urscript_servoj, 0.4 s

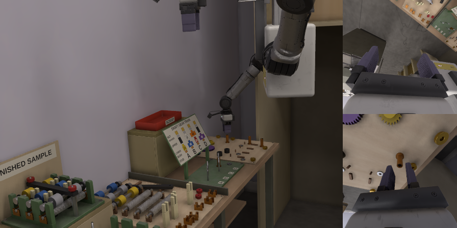R joints 6 79 -53 81 84 -42 -16, 284 -630 80, 0 0 -100, 26 -96 0, 28. L joints 12 125 12 104 130 -103 19, 327 461 729, 0 0 -100, 0 -100 0, 94. Torso joints 498. Base. Camera 173 1678 756, 18 -95 -23, -98 -17 -7
servoj([0.1000, 1.3818, -0.9224, 1.4153, 1.4635, -0.7413, -0.2737]) # right
rq_move(179) # right
servoj([0.2147, 2.1794, 0.2033, 1.8133, 2.2767, -1.7982, 0.3234]) # left
rq_move(0) # left
set_torso([0.498])
set_base([0.000, 0.000, 0.0000])

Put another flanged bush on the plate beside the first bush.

servoj([0.1010, 1.3696, -0.9242, 1.4050, 1.4538, -0.7400, -0.2726]) # right
set_base([0.000, 0.000, -0.0001])
